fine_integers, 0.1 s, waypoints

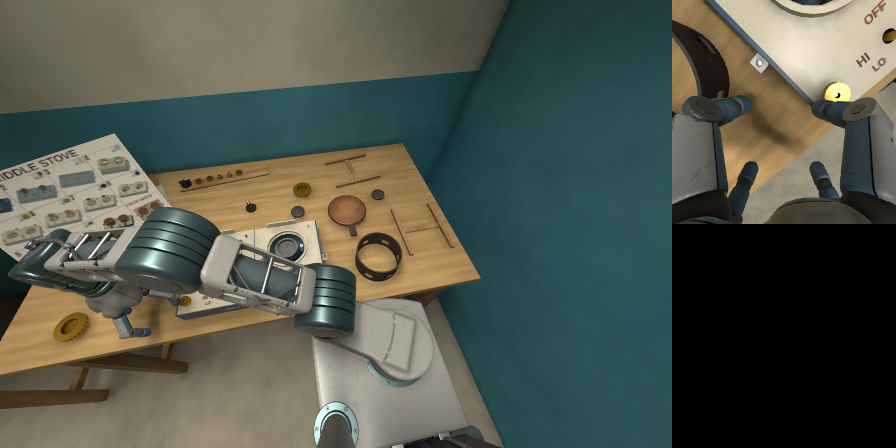R 273 604 73, 0 -1 -100, -100 0 0, 110, tips 0 -65 157, 58 0 157, 0 64 157, -65 0 157. Base. Head -11 55. Camera 10 151 706, 56 -11 -82, -18 -98 0
27308,60383,7323,22138,-22202,91,11045,0,-6499,15732,5800,0,15713,0,6446,15718,-6467,0,15740,0,0,0,-1858,9608

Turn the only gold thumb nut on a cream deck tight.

28945,59167,7250,22298,-22066,51,11065,0,-6482,15732,5807,0,15762,0,6478,15718,-6457,0,15736,31,0,-18,-1952,9599
